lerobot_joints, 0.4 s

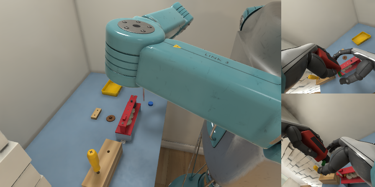R joints -8 13 4 122 86 -50 23, 399 -110 278, 4 100 -5, 100 -4 4, 70, tips 15 4 125, 24 89 126, 6 89 126. L joints 103 -7 -92 98 64 -101 113, 405 -100 322, 0 0 -100, -98 -18 0, 36, tips 16 -18 124, 24 -69 126, 6 -68 125. Torso joints 372. Base. Camera 254 418 657, 22 -74 -63, -96 -29 0
{"right_j1.pos": -7.6, "right_j2.pos": 13.4, "right_j3.pos": 4.0, "right_j4.pos": 122.1, "right_j5.pos": 86.2, "right_j6.pos": -50.0, "right_j7.pos": 23.3, "right_grip.pos": 73, "right_thumb_x.pos": 15.0, "right_thumb_y.pos": 4.4, "right_thumb_z.pos": 124.6, "right_index_x.pos": 23.6, "right_index_y.pos": 89.1, "right_index_z.pos": 125.7, "right_middle_x.pos": 6.1, "right_middle_y.pos": 89.4, "right_middle_z.pos": 125.8, "left_j1.pos": 102.8, "left_j2.pos": -7.4, "left_j3.pos": -92.1, "left_j4.pos": 97.6, "left_j5.pos": 63.6, "left_j6.pos": -101.1, "left_j7.pos": 112.6, "left_grip.pos": 37, "left_thumb_x.pos": 16.0, "left_thumb_y.pos": -18.0, "left_thumb_z.pos": 124.2, "left_index_x.pos": 24.4, "left_index_y.pos": -68.9, "left_index_z.pos": 125.6, "left_middle_x.pos": 6.2, "left_middle_y.pos": -68.5, "left_middle_z.pos": 125.5, "t1.pos": 371.6, "forward.pos": 0.0, "left.pos": 0.0, "turn_left.pos": 0.0}

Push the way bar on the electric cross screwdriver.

{"right_j1.pos": -7.5, "right_j2.pos": 13.4, "right_j3.pos": 4.0, "right_j4.pos": 122.0, "right_j5.pos": 86.3, "right_j6.pos": -50.0, "right_j7.pos": 23.2, "right_grip.pos": 52, "right_thumb_x.pos": 15.0, "right_thumb_y.pos": 15.7, "right_thumb_z.pos": 124.6, "right_index_x.pos": 23.6, "right_index_y.pos": 79.0, "right_index_z.pos": 125.7, "right_middle_x.pos": 6.1, "right_middle_y.pos": 76.8, "right_middle_z.pos": 125.8, "left_j1.pos": 102.9, "left_j2.pos": -7.4, "left_j3.pos": -92.0, "left_j4.pos": 97.6, "left_j5.pos": 63.7, "left_j6.pos": -101.2, "left_j7.pos": 112.6, "left_grip.pos": 22, "left_thumb_x.pos": 19.0, "left_thumb_y.pos": -50.1, "left_thumb_z.pos": 115.2, "left_index_x.pos": 21.7, "left_index_y.pos": -49.0, "left_index_z.pos": 119.1, "left_middle_x.pos": 5.3, "left_middle_y.pos": -49.2, "left_middle_z.pos": 117.2, "t1.pos": 371.7, "forward.pos": 0.0, "left.pos": 0.0, "turn_left.pos": 0.0}
